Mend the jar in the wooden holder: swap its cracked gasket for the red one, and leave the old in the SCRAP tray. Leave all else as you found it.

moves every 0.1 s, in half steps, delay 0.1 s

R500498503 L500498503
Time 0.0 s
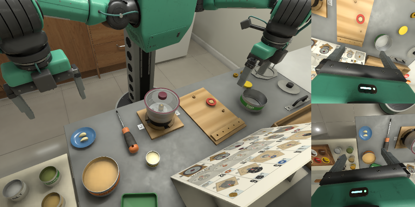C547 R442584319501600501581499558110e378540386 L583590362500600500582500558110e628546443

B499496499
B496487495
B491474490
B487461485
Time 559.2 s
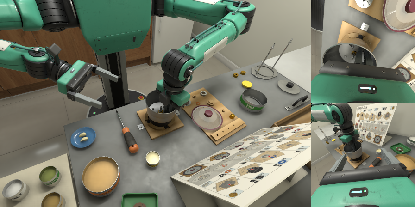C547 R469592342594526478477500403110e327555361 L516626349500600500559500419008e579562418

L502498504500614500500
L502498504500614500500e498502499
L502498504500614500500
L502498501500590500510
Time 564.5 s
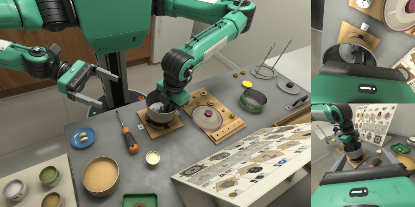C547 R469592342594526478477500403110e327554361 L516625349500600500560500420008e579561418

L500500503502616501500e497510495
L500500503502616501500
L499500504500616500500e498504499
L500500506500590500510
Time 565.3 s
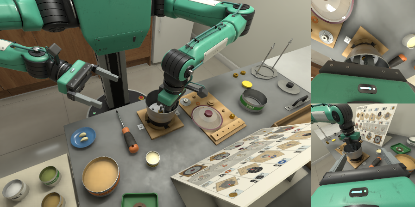C547 R469592342594526478477500403110e327554361 L516626349500600500442500419014e579564418

L497480503
L496476505500476500500
L497484503500430500500
L500494503500398500500e495490496
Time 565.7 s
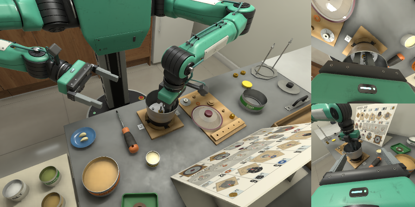C547 R469592342594526478477500403110e327554361 L516623349500600500448500415014e579562419

L502498501500386500500
L500498503500386500500e495492496
L500500503500386500500
L500498503500386500500e497486500
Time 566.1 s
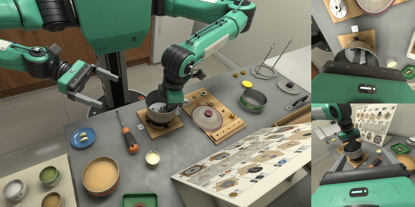C547 R469592342594526478477500403110e327554361 L516622349500600500513500401014e579560418

L500498503500386500500
L500498503500386500500
L500498503500386500500e495494496
L502498501500386500500
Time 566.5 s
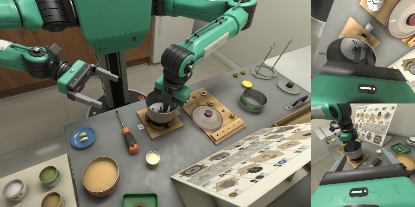C547 R469592342594526478477500403110e327554361 L516622349500600500582500443014e578558419

L502498501500386500500e496486499
L500500503500384500500
L500496503500386500500
L502498504500386500500e497488500
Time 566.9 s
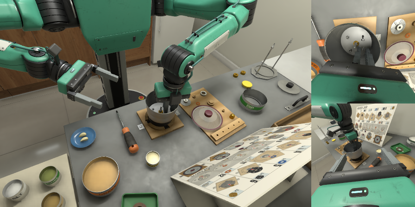C547 R469592342594526478477500403110e327554361 L516622349500600500594500533014e577555419

L502498504500386500500
L500498503500386500500e494486498
L499498502499386502500
R500498503 L502506501498410499500
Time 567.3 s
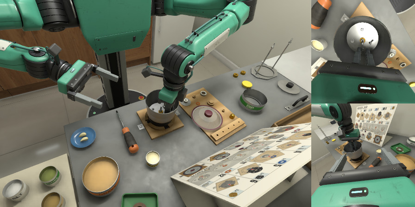C547 R469592342594526478477500403110e327554361 L516622349500600501539500592014e577552419

L506518502500454500500e497500497
L504520501e497508495
hold
hold
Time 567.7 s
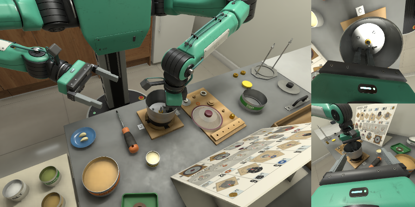C547 R469592342594526478477500403110e327555361 L516625349500600500498500600014e576552418

hold
L502498504498500499486
hold
hold
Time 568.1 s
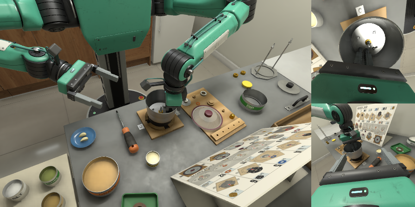C547 R469592342594526478477500403110e327554361 L516626349500600500499500600008e577552418

hold
L502500501500522500500
L502500501500562500500
L500500503500590500500e503512500
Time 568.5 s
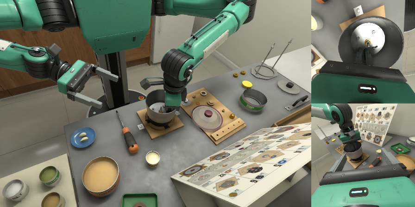C547 R469592342594526478477500403110e327554361 L516626349500600500510500599008e577552418

L502500504500600500500
L502500504500578500510
L502500504500542500507
hold
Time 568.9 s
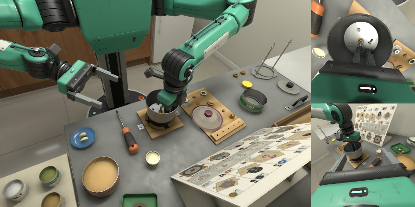C547 R469592342594526478477500403110e327554361 L516626349500600499565501576017e578555419

hold
L502500501500478500500
L500500503500438500500e494494495
L500498503500410500500
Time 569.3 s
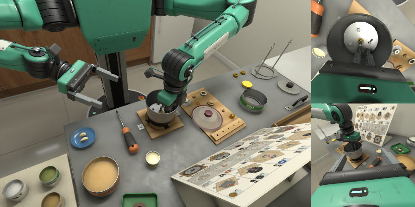C547 R469592342594526478477500403110e327554361 L516626349500600499557500582015e578555419

L499498502500402500500e493486496
L499498502500422500500
L500498503500460500500
hold
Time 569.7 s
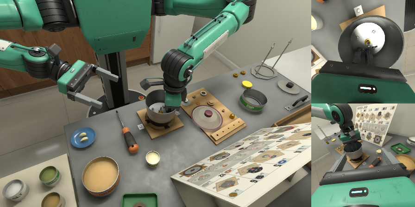C547 R469592342594526478477500403110e327555361 L516626349501600500500500600015e576552418

hold
hold
hold
L499492502
L494464500
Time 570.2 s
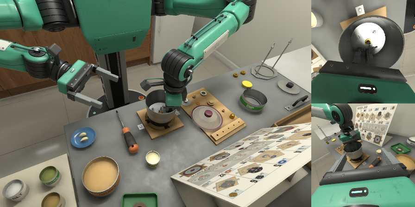C547 R469592342594526478477500403110e327554361 L516626349500600500499500600015e577552418

L486438498
L462448486e470474480
L442476472499506502500e453490460
L456496478500538500500e465506468
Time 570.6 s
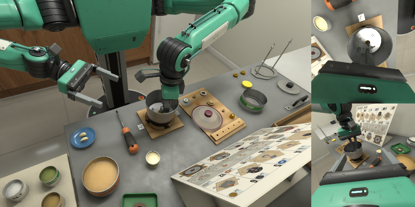C547 R469592342594526478477500403110e327554361 L511616347500600500500500600015e574548417

L482500493500574500500e489516485
L500498503499592502500e503518497
L505498504499594502500
L502498504500594500500
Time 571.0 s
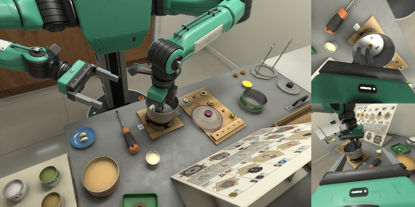C547 R469592342594526478477500403110e327554360 L507616344500600500542500591015e570550413

L499498502500596500500e500516494
L499500502500596500500
L502502501500590500500
L502522501500556500500e498520493
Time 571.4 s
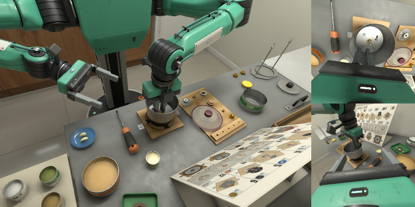C547 R469592342594526478477500403110e327554361 L506617344500600500594500535015e571553413

L500542500e495522491
L500542500
L500528500
L500512503
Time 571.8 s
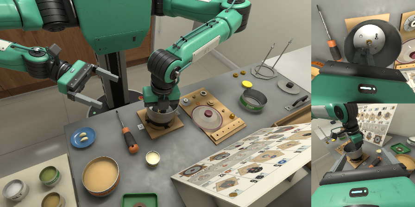C547 R469592342594526478477500403110e327554360 L506624344500600500598500519014e570557412

L500504503
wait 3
L499498502
hold
L499498502500502500486
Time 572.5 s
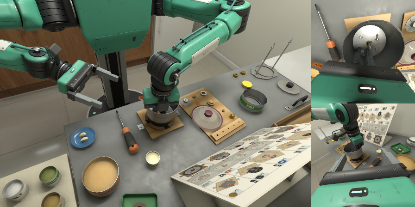C547 R469592342594526478477500403110e327554361 L506625344500600500598500519014e570558411

hold
hold
hold
L502498501498506499500
L502498501500546500500
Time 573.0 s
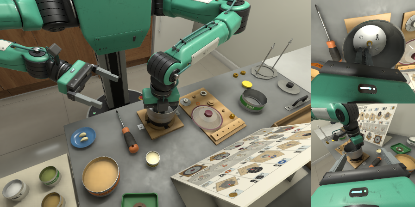C547 R469592342594526478477500403110e327554360 L506625344500600500598500518008e570559411

L502498501499588502500e500510497
L502498501499610502500
L500498503500614500500
L500498503500616500500e500508500
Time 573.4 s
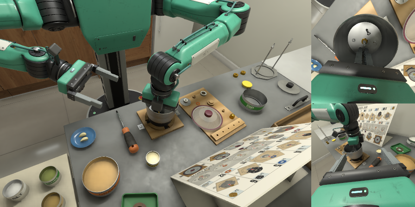C547 R469592342594526478477500403110e327554360 L506625344500600500590500456008e571560411

L500498503499614502500
L500498503499614502500
L500498503500614500500e497512495
L500498503498616499500
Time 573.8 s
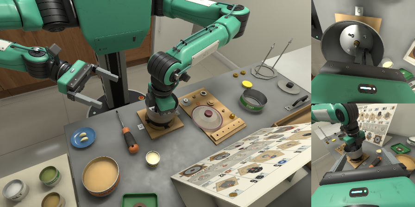C547 R469592342594526478477500403110e327554361 L506625344499600500528500404008e571562411

L500498503498616499500e497502497
L500498503500614500500
L500498503501614498500
L502498504500616500500e498506499
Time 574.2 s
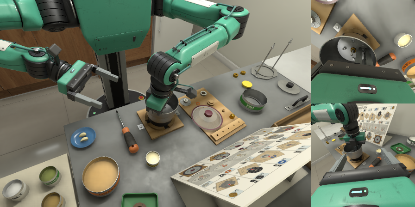C547 R469592342594526478477500403110e327555361 L506625343500600500448500415008e571564411

L503500505501616498500
L503500505503616497500
L502498504501616498500e497504497
L503500505500616497500
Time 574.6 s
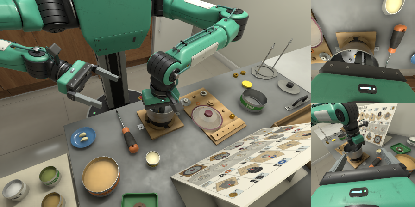C547 R469592342594526478477500403110e327555361 L506625343499600500404499471008e571566411

L503498503500608497510
L500498503500568500507
L500496503500526500500
L500488506
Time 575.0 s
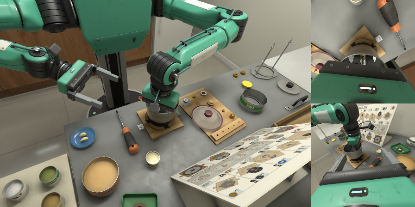C547 R469592342594526478477500403110e327555361 L506625344500600500409500541015e571567411

L502480507500492500500
L502482507500454500500e500488500
L502492504500412500500e497488497
L502498501500390500500e497492497
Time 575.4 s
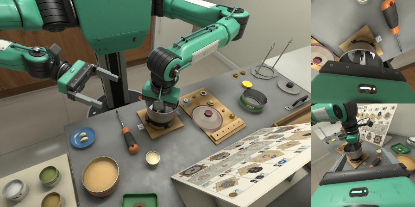C547 R469592342594526478477500403110e327554361 L506622344500600500405500530015e572565412

L502500501500384500500
L500496503498386499500e499490502
L500498503498386499500
L500498503500386500500
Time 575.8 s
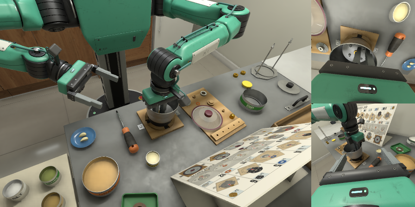C547 R469592342594526478477500403110e327555361 L506622344500600500418500442015e571563412

L500498503500386500500e498496499
L502498504500386500500
L500498503500384500500e499486502
L500498503500384500500
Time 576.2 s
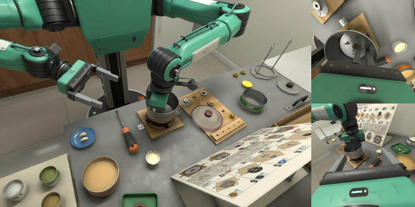C547 R469592342594526478477500403110e327554361 L506622345500600500488500401015e571562412

L502498501500386500500
L500498503500386500500e497494497
L500498503500386500500
L500498503500386500500e496488499
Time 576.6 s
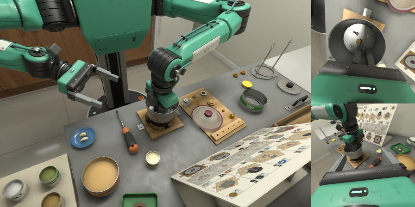C547 R469592342594526478477500403110e327554361 L506622344500600500566500425015e571559412

L500500503500384500500
L502496501500386500500e496486499
L500500503500394500500
L500510500500432500500
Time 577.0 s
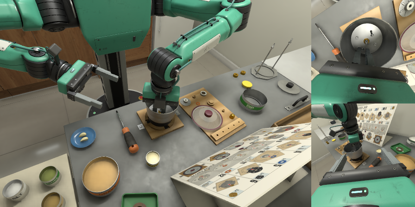C547 R469592342594526478477500403110e327554361 L506622344500600501600500498015e571557412

L498518499499474502500
L500512500
L502504501
hold
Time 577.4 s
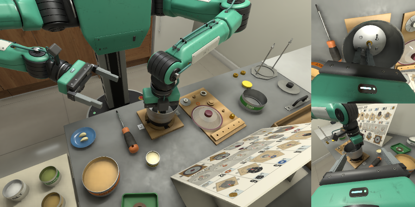C547 R469592342594526478477500403110e327554360 L506625344499600500598501519015e570557412

hold
L499500502500500500485
hold
hold
hold
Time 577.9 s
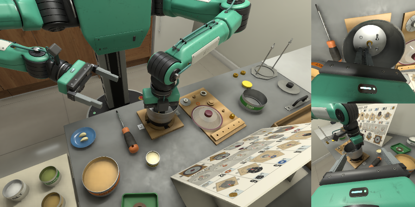C547 R469592342594526478477500403110e327554360 L506625344499600500598501519008e570557411

L500500503498508499500
L500500503498546499500
L500500503500588500500e498506499
L500500503500610500500
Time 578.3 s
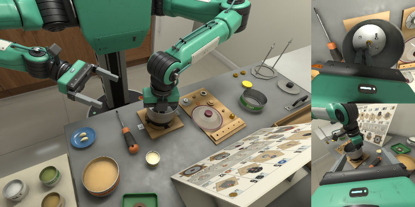C547 R469592342594526478477500403110e327554360 L506625344500600500600500505008e570558411

L500500503500616500500
L500500503500616500500e501512498
L500500503500614500500
L500498503500614500500
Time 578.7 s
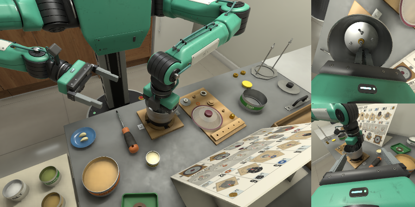C547 R469592342594526478477500403110e327554361 L506625344500600500572500431008e571560411

L500498503500614500500e498514496
L500500503500616500500
L500500503498616499500e497504497
L500500503500614500500
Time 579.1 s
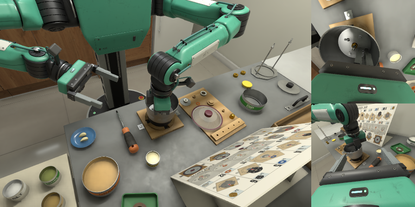C547 R469592342594526478477500403110e327554360 L506625344500600500497500400008e571562411

L500498503501614498500
L502498504500616500500e497512495
L503500505501616498500
L503500505501616498500e497502497
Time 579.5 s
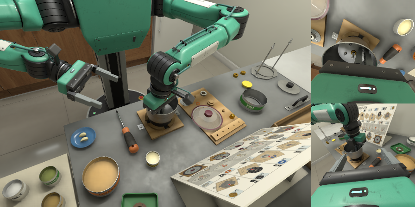C547 R469592342594526478477500403110e327554361 L506625343499600499424499435008e571564411

L503500505500616497500
L503500505500616497500
L502498504501608498510e495504496
L502498501501568498507
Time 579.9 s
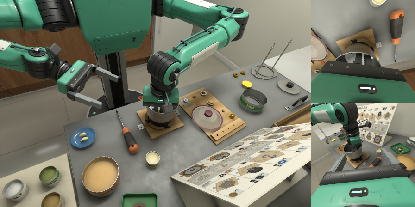C547 R469592342594526478477500403110e327554361 L506625344500600500400500503008e571565411

hold
L500498503500504500500
L502496504
L503488505
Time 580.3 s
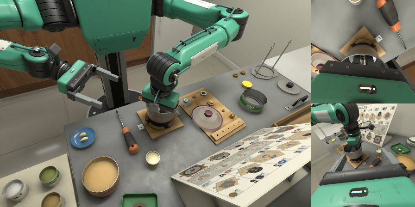C547 R469592342594526478477500403110e327554361 L506625344500600500409500542015e571565411

L502478507498492499500
L500482506498454499500
L500492503500412500500
L502498501500390500500e497498497
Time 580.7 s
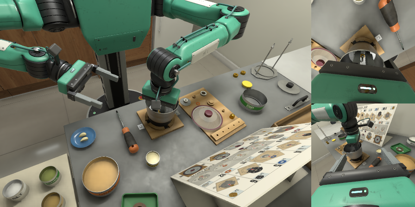C547 R469592342594526478477500403110e327554361 L506622344501600500405501530015e571564412

L502500501500386500500e497492497
L500498503499386502500
L499498504500384500500e499490502
L500498503500384500500
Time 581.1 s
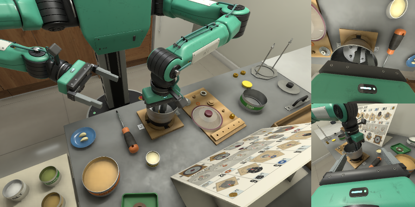C547 R469592342594526478477500403110e327554360 L506622344500600500413500451015e571562412

L502498501500386500500
L502498501500386500500e497494497
L500498503500386500500
L500498503500386500500e497486500
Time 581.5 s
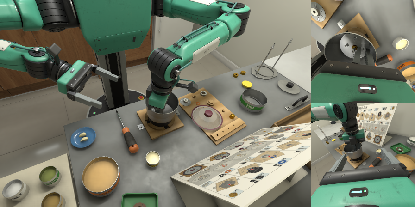C547 R469592342594526478477500403110e327554361 L507622344500600500478500402015e571561412

L500500503500386500500
L500498503500384500500
L500496503500386500500e497488500
L500498503500386500500
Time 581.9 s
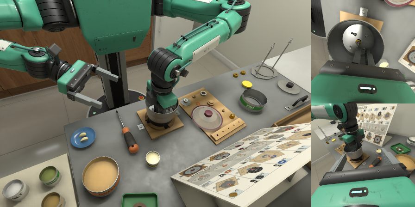C547 R469592342594526478477500403110e327554361 L506622344500600500549500413015e571558412

L500498503500386500500
L500498503500386500500e496488499
L502500501500392500500
L500508500500432500500
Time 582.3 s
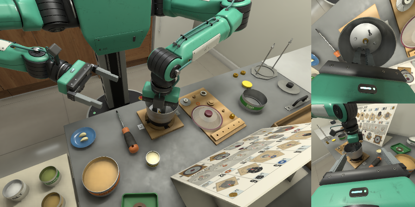C547 R469592342594526478477500403110e327554361 L506622344500600500599500488015e570556412

L500518500500474500500
L500514500
hold
hold
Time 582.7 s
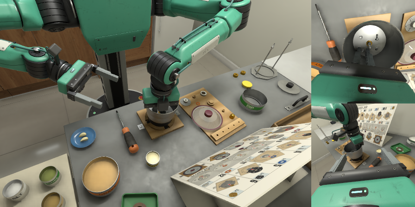C547 R469592342594526478477500403110e327554361 L506625344500600500598500519015e570556412

hold
L502500501500500500485
hold
hold
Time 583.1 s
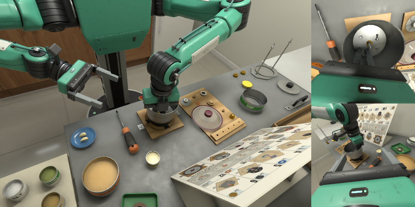C547 R469592342594526478477500403110e327555361 L506625344500600500598500519008e570556411

hold
L502500501500526500500
L502500501500570500500e498508496
L502500501500602500500
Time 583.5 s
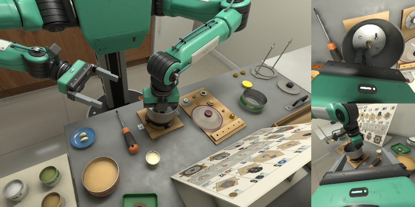C547 R469592342594526478477500403110e327555361 L506625344500600500599500512008e570557411

L500500503500614500500e498514496
L500500503500614500500
L499500502500616500500e498514496
L499500502499616502500
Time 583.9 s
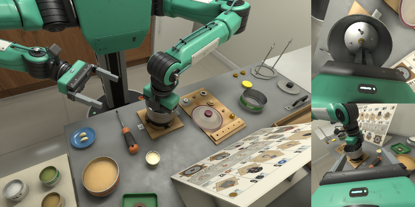C547 R469592342594526478477500403110e327555361 L506625344500600500573500431008e570559411

L499500502499616502500e498512496
L500500503500616500500
L500500503501616498500e497508497
L500500503500616500500
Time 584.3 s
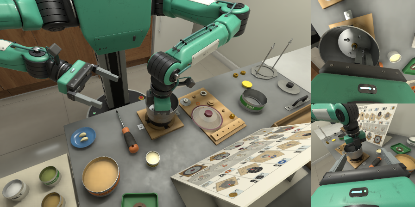C547 R469592342594526478477500403110e327554360 L506625344500600500507500400008e571561411

L500500503500614500500e500506500
L500500503500614500500
L502500504501616498500
L502500507501616498500e497508497
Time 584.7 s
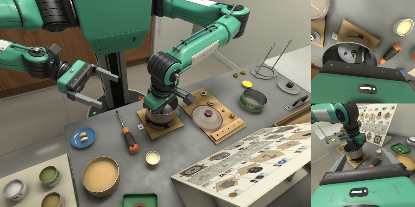C547 R469592342594526478477500403110e327554361 L506625343499600499431499427008e571563411

L502500507501616498500
L503500505501616496500
L503500505501616496500e495508493
L500498503501590498510
